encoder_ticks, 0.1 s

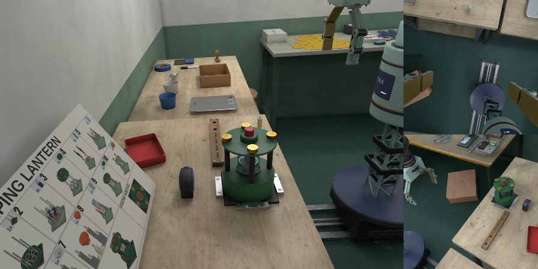R joints -32 22 124 0 34 32, 523 310 247, 1 0 -100, 0 -100 0, 176. Torso joints 233. Base. Camera 990 1264 525, 0 -87 -49, -100 3 -6
1682,2293,3463,2046,2433,2416,176,233,0,0,2048

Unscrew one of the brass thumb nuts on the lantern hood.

1684,2295,3460,2048,2437,2412,176,233,34,-1,2071
